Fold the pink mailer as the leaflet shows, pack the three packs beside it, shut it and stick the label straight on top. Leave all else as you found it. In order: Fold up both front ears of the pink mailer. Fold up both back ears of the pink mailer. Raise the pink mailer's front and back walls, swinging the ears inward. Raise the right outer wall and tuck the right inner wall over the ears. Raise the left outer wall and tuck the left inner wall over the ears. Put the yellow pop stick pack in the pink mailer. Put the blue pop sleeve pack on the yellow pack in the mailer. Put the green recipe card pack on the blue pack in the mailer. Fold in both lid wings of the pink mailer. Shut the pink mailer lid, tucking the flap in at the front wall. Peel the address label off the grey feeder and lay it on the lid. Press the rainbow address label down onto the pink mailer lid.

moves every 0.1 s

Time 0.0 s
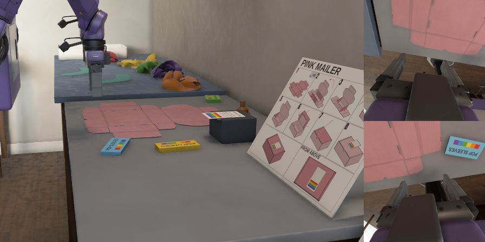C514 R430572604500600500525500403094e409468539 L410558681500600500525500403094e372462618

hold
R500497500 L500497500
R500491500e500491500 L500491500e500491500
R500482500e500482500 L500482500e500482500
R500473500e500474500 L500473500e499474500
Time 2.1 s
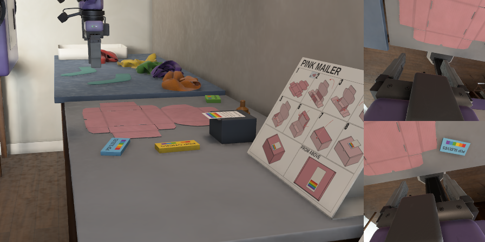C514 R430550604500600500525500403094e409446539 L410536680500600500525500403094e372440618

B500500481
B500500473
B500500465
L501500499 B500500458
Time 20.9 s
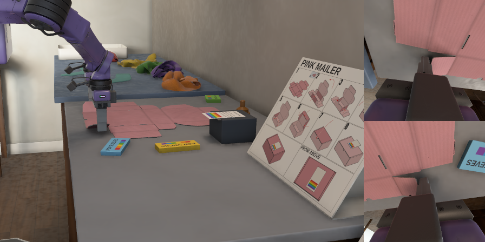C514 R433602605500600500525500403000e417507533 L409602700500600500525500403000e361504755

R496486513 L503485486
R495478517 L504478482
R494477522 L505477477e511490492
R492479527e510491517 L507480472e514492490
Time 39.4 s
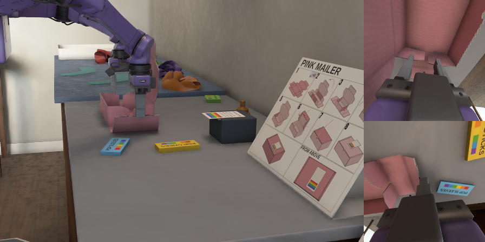C514 R464589600500600499525499403000e421492543 L440587688501600500403501475054e378511740

R508521479
R510534473e498519489
R508540477e501522494
R506534486
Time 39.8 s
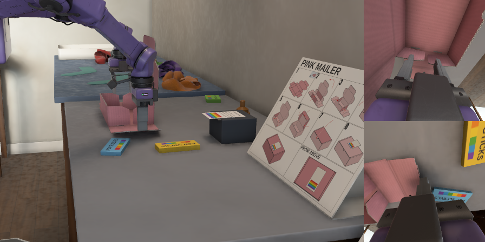C514 R466599592500600500525500403000e420497540 L440587689501600500403501475054e378511740

R503523494 L501511502
R502511499
hold
hold
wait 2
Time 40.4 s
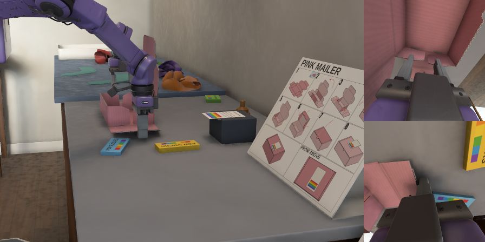C514 R467603591500600500525500403000e421500541 L440587689501600500403501475054e378511740

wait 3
R500500505
R498497511
R497482515
R497466518500500499500
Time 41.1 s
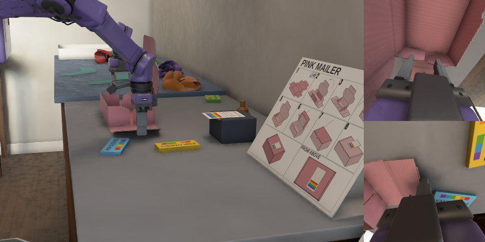C514 R466600594500600500525500403000e421498542 L440587689501600500403501475054e378511740

R496450526502500495500e492475494
R493444535503500489500e489471492
R490445544507500484500e488472492
R489450549509501481520e489474494
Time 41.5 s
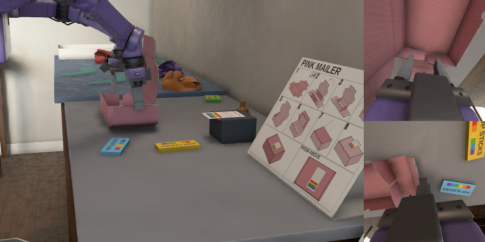C514 R463584603511599503525500403000e418489540 L440587689501600500403501475054e378511740

R489462549512501480500
R490475547514501479538
R491490546516502480500
R492503546517502481520e507508508
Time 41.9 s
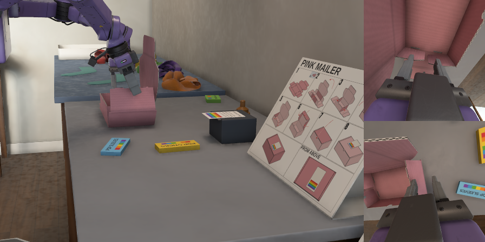C514 R460573618535592516525508403039e416484540 L440587689501600500403501475054e378511740

R492514542517502483500e512520511
R494522537515502485515e515529512
R495528531513502491500
R497531526510501497500
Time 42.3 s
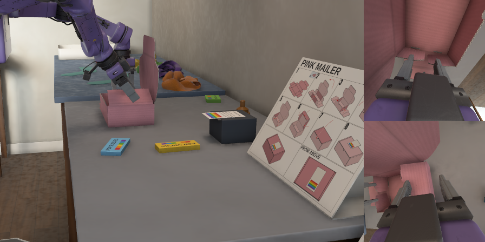C514 R457579633552579532524522406075e421491544 L440587689501600500403501475054e378511740

R500529519506500500497
R502526513500500500485
R503524508493500499500
R504525504487500497494
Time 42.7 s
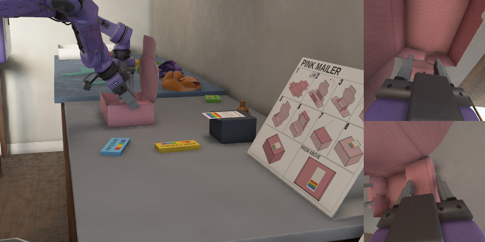C514 R456587637553579532525521405054e424497549 L440587689501600500403501475054e378511740

R504527501483500496500
R504527499481500495496
R504525497482500495500
R504521495483500496496
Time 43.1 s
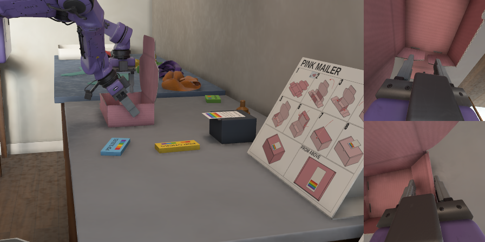C514 R457595636557580515525500403047e428498562 L440587689501600500403501475054e378511740

R504515494487500497500
R504510495491500498500
R504505495495500499500
R504503493497500500484
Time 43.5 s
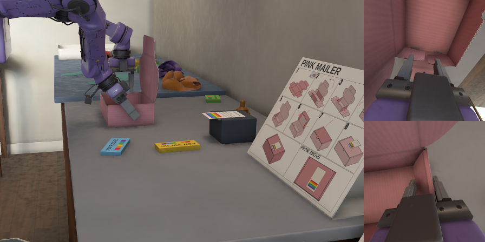C514 R457598634559580507525490404037e429499568 L440587689501600500403501475054e378511740

R504501493
R504502493499500500490
R504501494498501500490
R504503495498501500490
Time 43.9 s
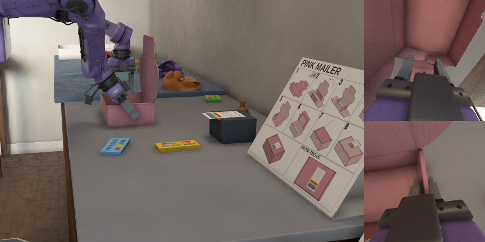C514 R458598633559580509526491404023e429498565 L440587689501600500403501475054e378511740

hold
R503502499497501500490
R503502499497501500490
hold
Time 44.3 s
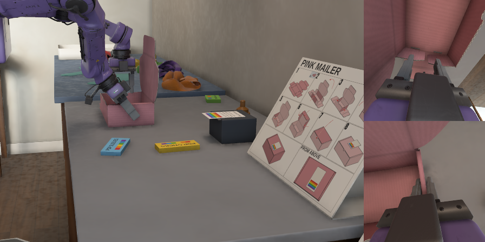C514 R458598632559580508525491404016e429498565 L440587689502600501403502475055e378511740

hold
R502502501498500500494
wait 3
R502506500499501501509
R502510499
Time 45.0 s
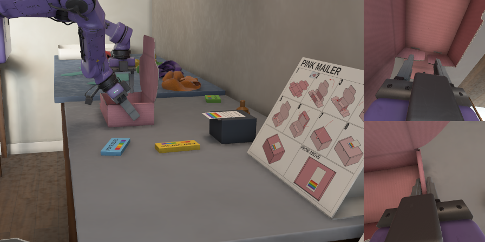C514 R458598632559580508525491404016e429498565 L440587689502600501403502475055e378511740

R502514500
R502516500500500500510
R502515500501500500500
R503514500
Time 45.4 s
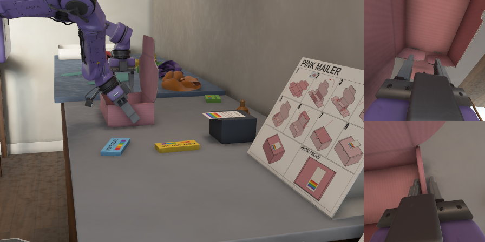C514 R458600632558581509525492404027e429499566 L440587689501600500403502475054e378511740

R503514499501500500500
hold
R504513499501500498491
hold
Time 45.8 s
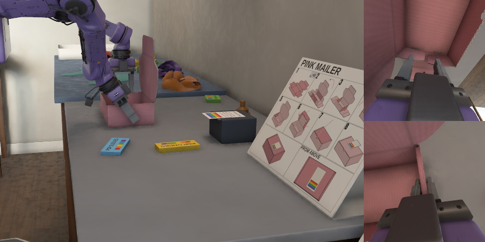C514 R458600632556582509526493404019e429499565 L440587689502600500403502475054e378511740

hold
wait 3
R504509500503500498500 L501497501
R504505501506500498500 L500486503500497502460
R504504501507500498500 L493485515499484501460e489488513
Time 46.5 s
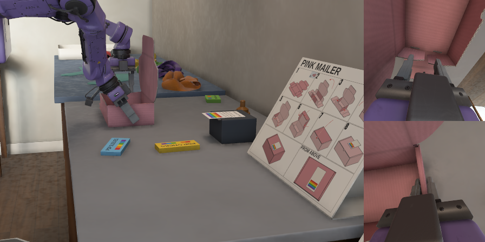C514 R457600633556583510526494403019e429499564 L440587689501600500403501475055e378510740

R504504501506500498494 L486492528500468500460e479490522
R504504500 L482506540500455500480e474496526
L485514546500450500500e474498524
L490518549499449501500e477500520
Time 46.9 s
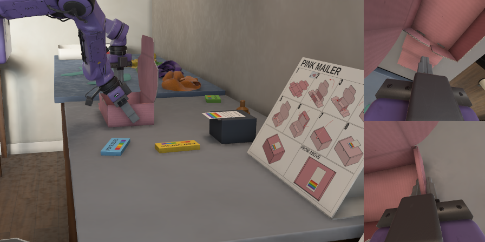C514 R458600633555582514525500403014e428500562 L436585698501600500418501442000e370507748

L493516550499449501500e477500518
L494514551500449501500e478500516
L493513551500449500500
L492515550500449500500
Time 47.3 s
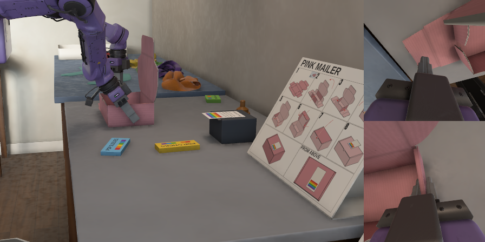C514 R458600633556582515525500403014e428500562 L432590717500600500472500404000e363507754

L492518546500451500500
L494518534500461500500e489503507
L496517519500473501500e493506503
L499512507500486501500
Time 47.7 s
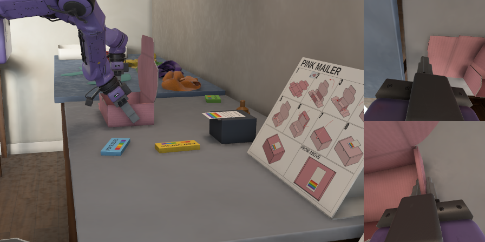C514 R458600633556582515525500403014e428500562 L430595729501600500517500401000e358508757

hold
L501503500
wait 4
L502501500
hold
L502502500
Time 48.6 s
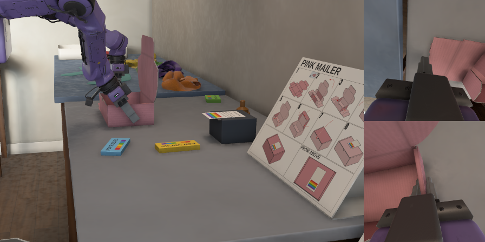C514 R458600633556582515525500403014e428500562 L430597730500600500525500403000e358509756

hold
hold
hold
L499511499500499500500
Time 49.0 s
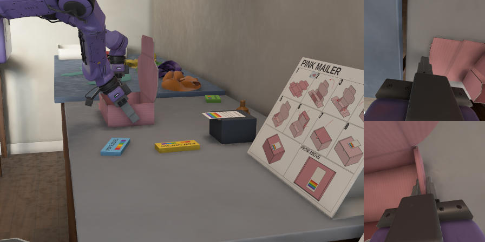C514 R458600633556582515525500403014e428500562 L430597730500600500525500403000e358509756

L497521498500498500500
L497524498
L499518498
L501511498
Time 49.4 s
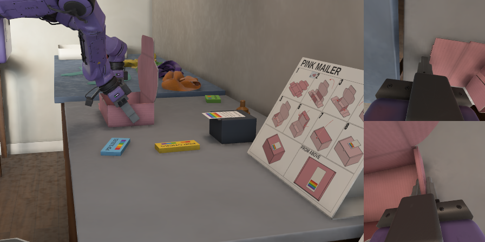C514 R458600633556582515525500403014e428500562 L429604730500600500527500404000e359511756

L502507497
L503504495
L503502493
L503498493
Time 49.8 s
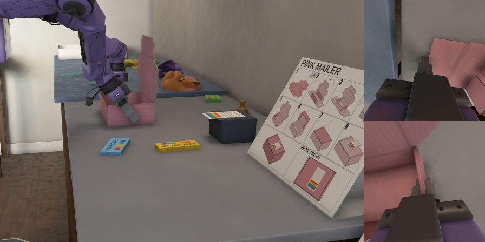C514 R458600633556582515525500403014e428500562 L429605728500600500527500404000e360511755

L502493494
L502485495
L503477493e495492503
L504472490e496491503
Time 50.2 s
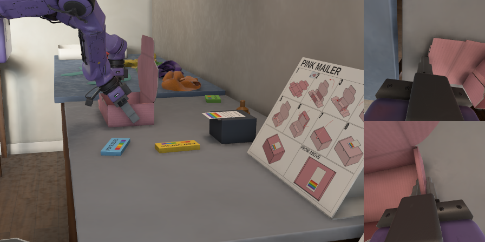C514 R458600633556582514525500403014e428500562 L429600728500600501527501404000e360509755

L505470487
L506472481
L508476477
L507484479
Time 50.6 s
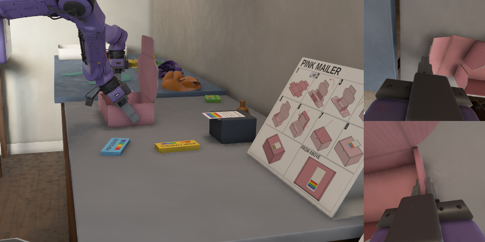C514 R458600633556582514525500403014e428500562 L430591723500600500527501404000e360506755

L505494488
L499507506
L495520521
L493533527
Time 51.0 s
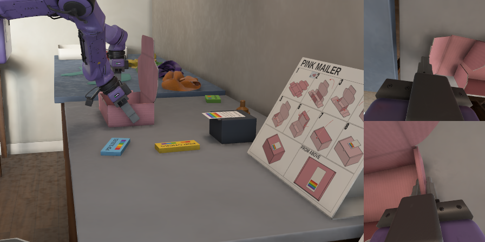C514 R458600633556582515525500403014e428500562 L430593724500600500527500404000e360505755

Re501504502 L494539524e493520504
L497534515
L499523506
L500511502
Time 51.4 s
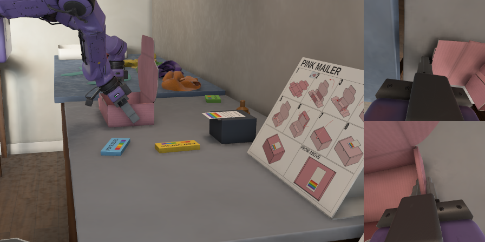C514 R458600633556582515525500403014e428500562 L429603729500600500526500404000e359511756

L501504500
hold
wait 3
L503500495
L504496490
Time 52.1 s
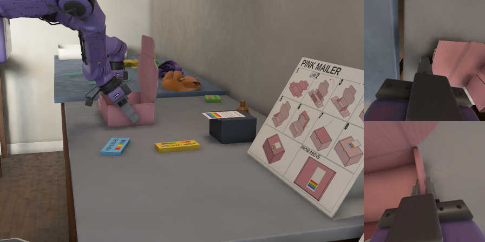C514 R458600633556582515525500403014e428500562 L429603729500600500527500404000e359511756

L506482486
L506465484501500499500
L509450476502500494500e495479503
L511443467503500489500e492477504
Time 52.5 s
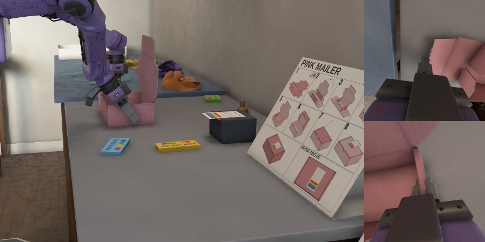C514 R458600633556582514525500403014e428500562 L430594724502600501527500404000e359506756

L513444457503500483500
L515450453502500479520
L515462452500499476500
L516474455498499475529e497495501
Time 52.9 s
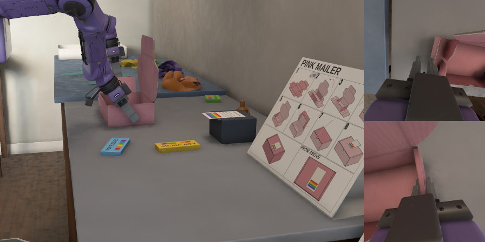C514 R458600633556582515526500403014e428500562 L434577709524597504527497404020e358499756

L516489456497498474500e501505500
L516501457496498475520e508512497
L514513460495498476500e512520494
L513521465495498479515
